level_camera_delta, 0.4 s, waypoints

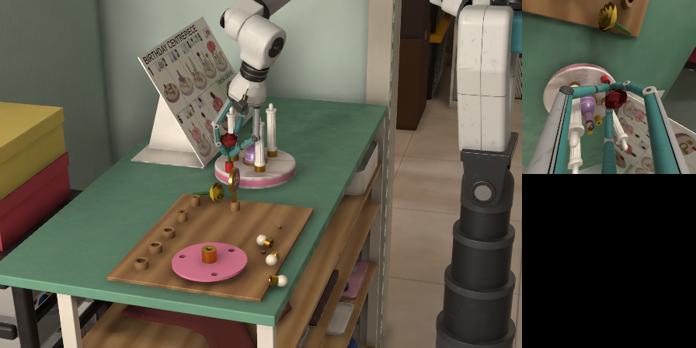R -85 735 1832, -28 94 21, -73 -35 59, 2, tips 0 -6 199, 7 4 199, -6 4 199. Camera 813, -1 40 92, 100 2 0

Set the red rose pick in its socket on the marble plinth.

R500513500500500500498t500508497i486494494m515493493
